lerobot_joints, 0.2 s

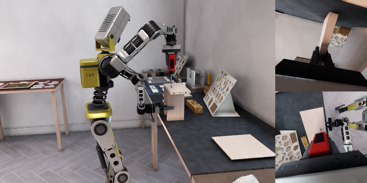R joints 134 14 -120 78 -45 86 146, 459 -62 1200, 0 0 -100, -100 10 0, 42. L joints 57 1 -122 85 -34 -93 -60, 462 -63 896, 99 -16 1, 16 99 0, 16. Torso joints 465. Base. Camera -107 -1569 1432, 21 94 -25, 97 -22 -3
{"right_j1.pos": 134.3, "right_j2.pos": 13.7, "right_j3.pos": -120.3, "right_j4.pos": 78.4, "right_j5.pos": -44.9, "right_j6.pos": 85.6, "right_j7.pos": 146.4, "right_grip.pos": 38, "left_j1.pos": 57.3, "left_j2.pos": 1.4, "left_j3.pos": -121.9, "left_j4.pos": 84.8, "left_j5.pos": -33.8, "left_j6.pos": -93.1, "left_j7.pos": -59.9, "left_grip.pos": 14, "t1.pos": 465.0, "forward.pos": 0.0, "left.pos": 0.0, "turn_left.pos": 0.0}

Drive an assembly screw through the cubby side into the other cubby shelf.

{"right_j1.pos": 133.6, "right_j2.pos": 14.0, "right_j3.pos": -121.1, "right_j4.pos": 79.4, "right_j5.pos": -45.1, "right_j6.pos": 83.9, "right_j7.pos": 148.5, "right_grip.pos": 29, "left_j1.pos": 56.6, "left_j2.pos": 0.7, "left_j3.pos": -121.6, "left_j4.pos": 83.9, "left_j5.pos": -33.6, "left_j6.pos": -94.5, "left_j7.pos": -60.4, "left_grip.pos": 0, "t1.pos": 464.3, "forward.pos": 0.1, "left.pos": 0.0, "turn_left.pos": 0.0}
